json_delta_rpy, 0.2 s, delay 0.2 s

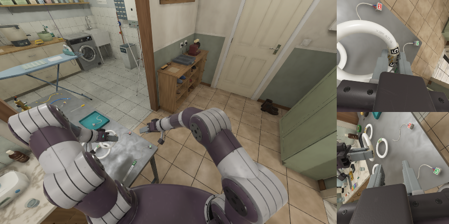R 426 177 201, 11 80 -59, 49 -56 -67, 37. L 386 364 154, 40 -45 -80, -12 -89 44, 21. Base. Camera 23 7 781, 70 4 -71, 6 -100 0

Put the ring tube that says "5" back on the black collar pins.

{"right": {"position": {"x": -1.8, "y": -8.6, "z": 2.1}, "rotation": {"roll": -1.2, "pitch": 0.1, "yaw": 0.1}}, "left": {"position": {"x": -17.8, "y": 51.7, "z": -6.5}, "rotation": {"roll": -0.3, "pitch": 6.8, "yaw": 16.6}, "grip": 0.16}}
